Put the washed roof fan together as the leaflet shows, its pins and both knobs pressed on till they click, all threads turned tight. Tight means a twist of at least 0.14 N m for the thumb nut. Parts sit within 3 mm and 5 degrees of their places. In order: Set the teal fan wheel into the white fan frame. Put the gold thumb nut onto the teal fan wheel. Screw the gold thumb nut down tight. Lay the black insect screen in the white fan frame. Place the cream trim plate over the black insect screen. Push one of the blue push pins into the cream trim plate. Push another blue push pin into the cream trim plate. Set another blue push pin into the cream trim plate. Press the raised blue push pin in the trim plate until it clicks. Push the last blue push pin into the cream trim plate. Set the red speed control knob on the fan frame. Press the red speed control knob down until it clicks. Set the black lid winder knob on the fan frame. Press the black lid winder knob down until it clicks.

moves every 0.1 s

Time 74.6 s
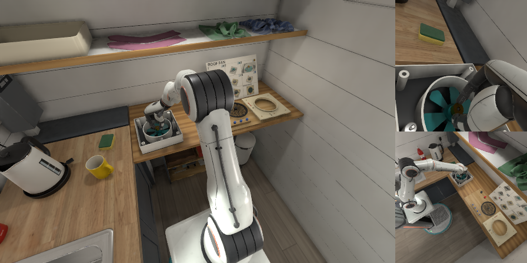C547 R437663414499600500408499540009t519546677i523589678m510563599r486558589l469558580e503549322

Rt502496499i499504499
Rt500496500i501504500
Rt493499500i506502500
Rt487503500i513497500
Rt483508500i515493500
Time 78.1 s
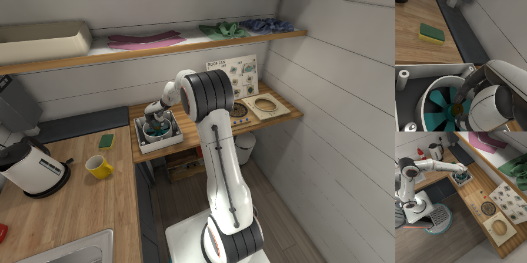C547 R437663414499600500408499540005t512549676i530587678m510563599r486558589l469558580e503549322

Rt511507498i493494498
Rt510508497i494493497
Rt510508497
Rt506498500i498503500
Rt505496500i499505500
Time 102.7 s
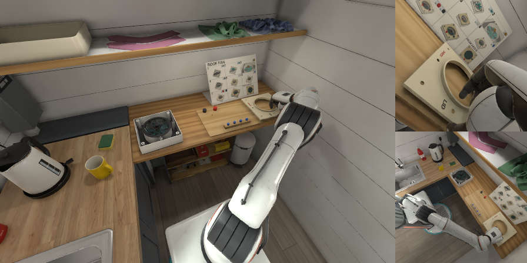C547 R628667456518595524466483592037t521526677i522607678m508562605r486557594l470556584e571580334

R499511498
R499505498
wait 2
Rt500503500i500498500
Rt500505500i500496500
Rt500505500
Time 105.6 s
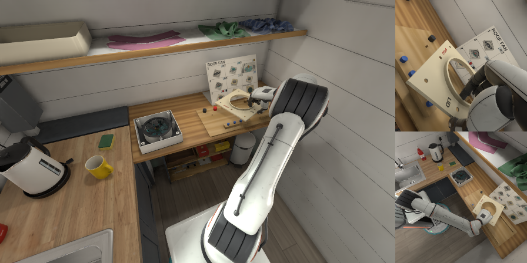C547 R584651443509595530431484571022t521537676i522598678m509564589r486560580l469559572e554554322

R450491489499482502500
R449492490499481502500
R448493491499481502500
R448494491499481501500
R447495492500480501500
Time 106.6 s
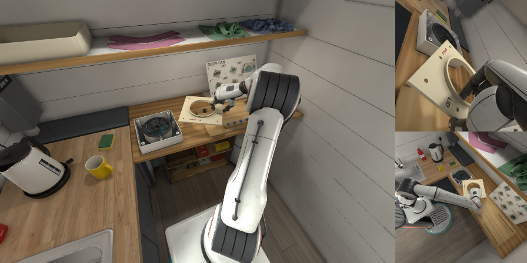C547 R527646434488595528402484511022t521537676i522598678m509564589r485561580l469559572e539552326

R439497493500482501500
R440498493499483501500
R439499492499484502500
R437499491500485502500
R436500489500486502500
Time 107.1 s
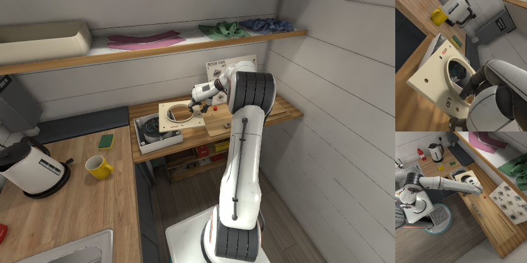C547 R493646430480595523403485480022t521537676i522598678m509564589r485561580l469559572e528553330

R436502489500487502500
R439506489500489501500
R444509488500490501500
R458511490500493502500
R475512494500496502500t505530491
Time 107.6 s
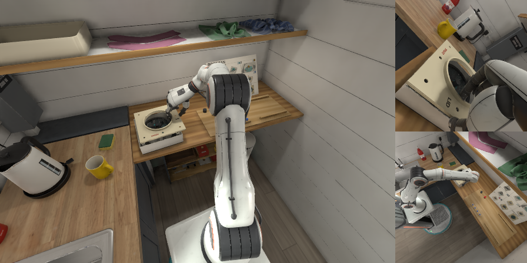C547 R465649424477596518409485462022t521538676i522598678m509564589r485561580l469559572e517557334

R490507497
hold
hold
hold
hold
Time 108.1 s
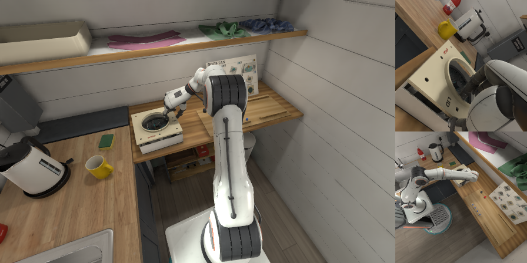C547 R460652423475595518410484460022t522537676i522598678m509564589r485561580l469559572e515557334

R501500499499500501500
R502500499
hold
hold
hold
R500499499
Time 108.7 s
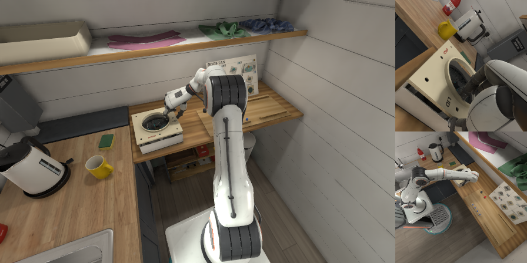C547 R461652423475595517410483461022t522537676i522598678m509564589r485561580l469559572e516558335

R500501499501499501500
R500503500
R501504499
R501504499
R501504499
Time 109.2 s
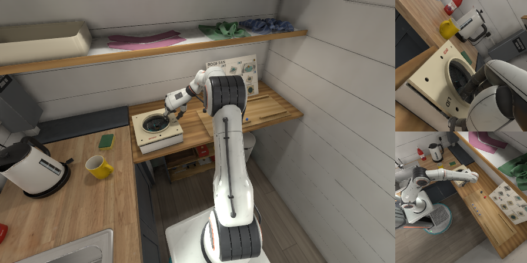C547 R461655424474595518410483460022t522537676i522598678m509564589r485561580l469559572e516559336

R500504499
R500504499
R500504499
R501505499
R501505499
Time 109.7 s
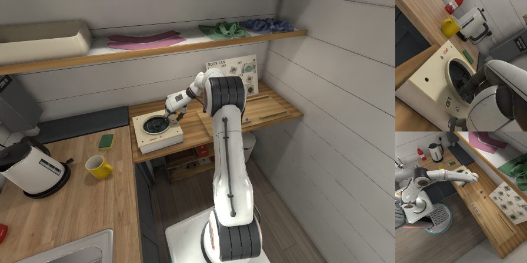C547 R460657424474595518410483459022t522537676i522598678m509564589r485561580l469559572e516560337

R501504499
R500504499
R500504499
R501499499
R501498499
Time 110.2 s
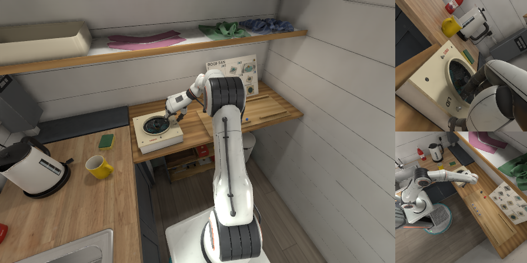C547 R460659424474595517410483460022t522538676i522598678m509564589r485561580l469559572e516560337

hold
hold
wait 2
Rt502527492i503473492
R500498499500500500500t501512497i501488497
Rt500499500i500501500
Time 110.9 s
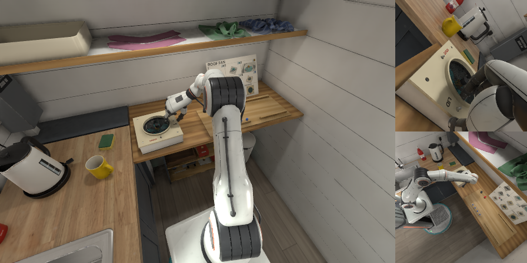C547 R460659424475595518410484460023t522537676i521599678m509564589r485561580l469559572e515560337

R500497499
R501497499t500498500i500501500
R501496499t500498500i500501500
R501493499t500497500i500503500
R500489499t500494500i500506500m500498507r501497504l501497504
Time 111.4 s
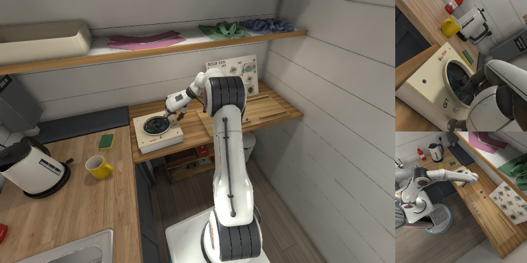C547 R461657424474595518410483460029t522533676i522602678m509564589r485561580l469559572e516559336

R500485499t500494500i500504500m500499508r500497509l500498504
R500483499m500500508r500498506l501497508
R501483499m500500508r500499504l501499505
R501485499m500499507r500500503
R500489499m500499506l501500502
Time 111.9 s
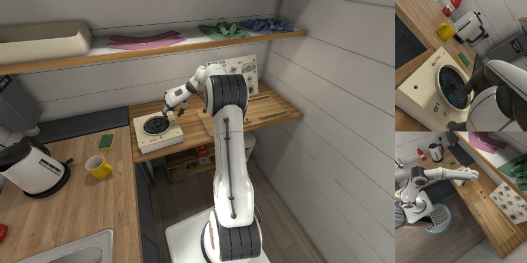C547 R461649424474595518410483460034t522528676i522606678m509562603r486558588l469556580e516557334

R500493499r500500503l500500502
Rm500500502r500500503l500500502
Rr500500503l500500503
Rr500500503
Rt499500500
hold
Rt499495501i499506501
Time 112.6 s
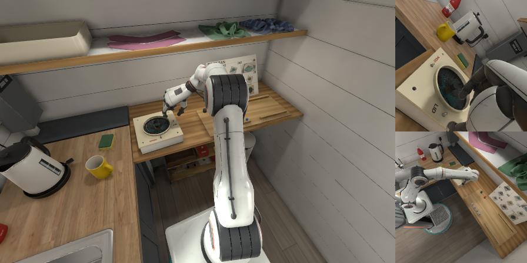C547 R461648424474595518410483460035t521528676i522606678m509562605r486558593l469556584e516557334

Rt500482503i499520503
Rt500469501i499534500
Rt501465498i501533497
Rt500473496i501522495
Ri501510497
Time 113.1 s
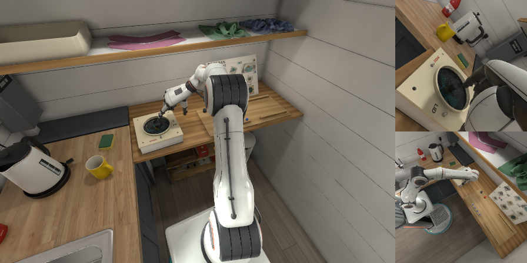C547 R461648424474595518410483460095t521487676i521646676m509562605r486558593l469556584e516557334

Ri500504499
hold
hold
hold
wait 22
R513499501500502500500t500509502i500490502
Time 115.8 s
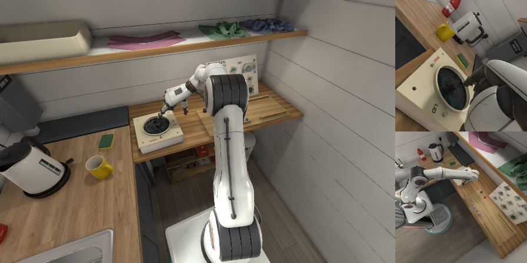C547 R461648424474595518410483460100t521484675i521649676m509562605r486558593l469556584e516557334

R528499503501506500500t500515502i500484502
R546500505501510499500t500516501i500483501
R556500506501514498500t500511500i500488500
R560501508501517498500t500509500i500488500
R563502508502520497500t500512500i500487500
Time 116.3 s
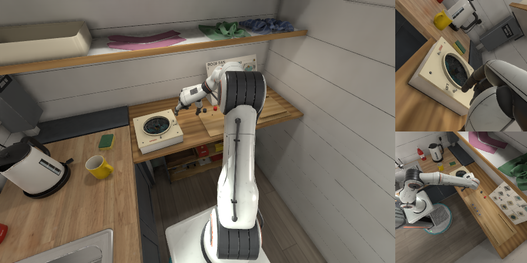C547 R485648428480595524403485479070t521503677i522626678m509562605r486558593l469556584e525552329

R564503507502523497500t500512500i500488500
R563502507502524497500t500510500i500488494
R561502507502524496500t500509499i500488486
R562503508503526495500t500509494i502488479
R562504507503526496500t500510488i502490485
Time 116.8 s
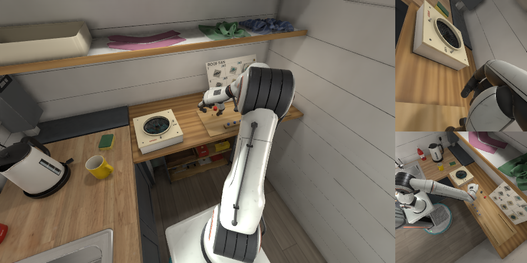C547 R520650433497595532403490523041t521520675i522604664m509562605r486558593l469556584e534546320

R562505507503525496500t501509484i502490492
R563506508502525496500t500504491i501490499
R561506508502524495500t501506489i500495500
R562508507503523495500t502510493i501496500
R560510507503521496500t502511494i500498500
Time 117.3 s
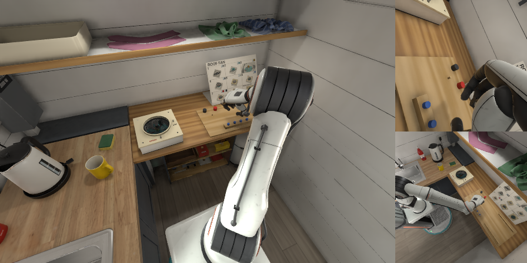C547 R555654438517593531423493563023t523533656i524593657m509562605r486558593l469556584e540545317

R557514507502518497500t501509498
R552516507502515497500t499496501i500498499
R535518505502510497500t500502498i501492497m500500497r500500498l501500498
R520516503501506497500t501502500i500499500m500500501r500499500l501500500
R508510501t501507498i500496499m500500499r500500499l501500499
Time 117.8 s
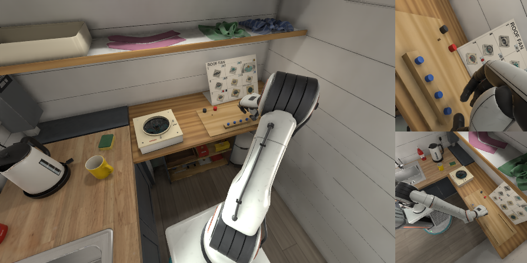C547 R578663441526592527440494579013t524540654i525587655m509562604r486557592l470556583e546550321

Rt501502500i500504501m500500502r500500501l500500501
R498499499501500499500t500501500r500500501
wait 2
Ri499500500
hold
R499498499
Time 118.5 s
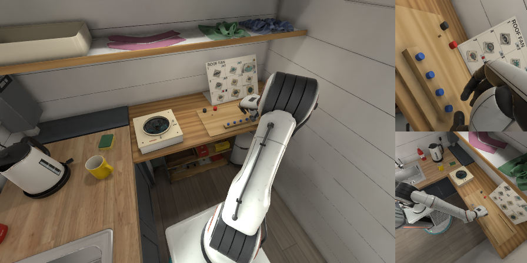C547 R579664442528592528440494580012t524542654i524591656m509562605r486557594l470556584e546550321

hold
R499498499
hold
hold
R500508500t500502500i500499500
R501516501t501507498i501494498m500500497r500500497l501500498
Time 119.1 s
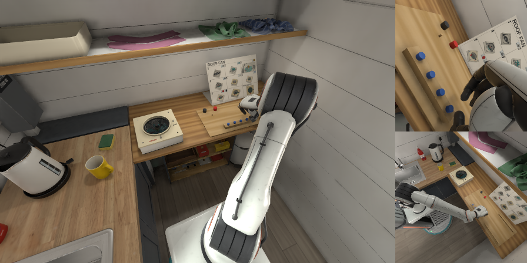C547 R579666442528592528440494580011t524543654i525591656m509562605r486557594l470556584e547551322

R501519500t500502499i500498499m500501500r500501500l501500500
R500514499t501507497i501493497m500500497r500501497l500500498
R499507498t500497501i500502501m500500502r500500502l500500501
R499501499t500497502
hold
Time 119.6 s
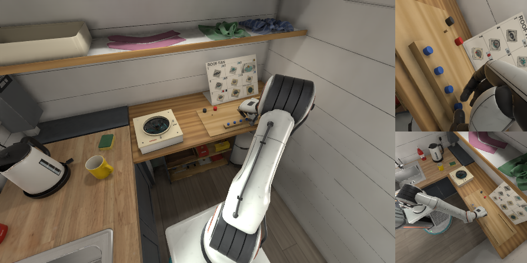C547 R579672442528592528440494580009t525545654i525589656m509561605r486557594l470556584e548553325

hold
Rt500506500i500496500
hold
Ri500496500
Rt500498500i501496500
Ri501496500
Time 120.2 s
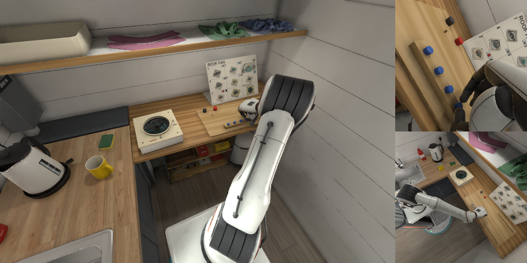C547 R579672442528592528440494580003t525549655i525585656m509562605r486557594l470556584e548553325

Ri501495500
R500499499i500496500
Ri500496500
Rt500503499i500499499
Rt501508497i501496497m500500496r500500496l500500497
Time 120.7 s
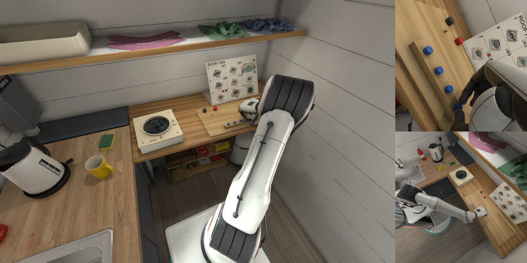C547 R579672442528592528440494580004t524546655i526580657m509562605r486557594l470556584e548553325

Rt501512496i501493496m500499495l501500496
Rt501511496i501492496r500500496l501501496
R499493499i501491496m500500495r500500496l501501496
R499482499m500500495r500500496
R492473496500499500500t501510496i502490496r500501496l500501497
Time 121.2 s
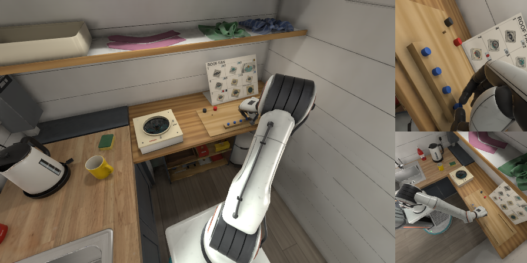C547 R579669442528592528440494580000t524549654i526580656m509561598r486557587l470557578e547552323

R479471492500497500500m500500496r500501496l500501497
R464473487500495500500m500500496r500501496l500501497
R452476482500493500500
R445480479500491500500m500501496r499501497l500501497
R442484479499489500500
